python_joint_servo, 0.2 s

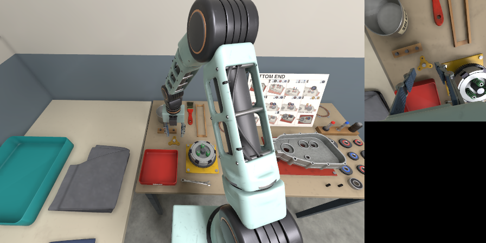R joints -17 42 8 108 -11 31 32, 469 184 82, 1 0 -100, -1 -100 0, 62. Torso joints 402. Base. Camera -3 137 753, 63 1 -77, 2 -100 0
arm.servo_j([-0.289, 0.726, 0.138, 1.881, -0.186, 0.533, 0.559])
arm.gripper.move(0.062)
torso.move(0.402)
base.move(0.000, 0.000, 0.000)

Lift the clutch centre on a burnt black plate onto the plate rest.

arm.servo_j([-0.227, 0.614, 0.158, 1.980, -0.172, 0.555, 0.510])
arm.gripper.move(0.102)
